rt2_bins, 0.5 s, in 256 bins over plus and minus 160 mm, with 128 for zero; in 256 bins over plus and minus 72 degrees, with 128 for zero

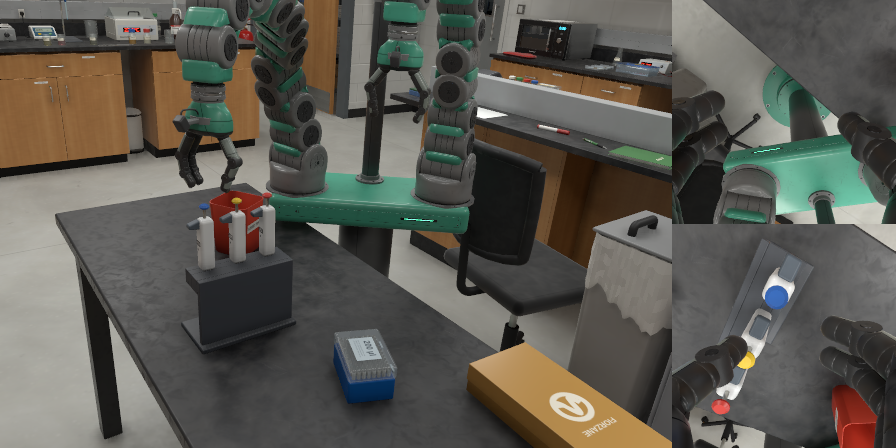R 655 -307 320, 5 -1 -100, -36 -93 -1, 49, tips 0 -34 146, 12 33 147, -12 33 147. L 435 34 422, 0 0 -100, -24 -97 0, 76, tips 0 46 146, 12 -47 147, -12 -47 147. Camera 1640 -32 678, -92 -4 -40, -6 100 5

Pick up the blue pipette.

0 141 131 125 131 128 81 154 128 128 128 128 128 128 128 128 128 128 128 128 128 128 128 126 128 126 128 128 134 128 128 134 128
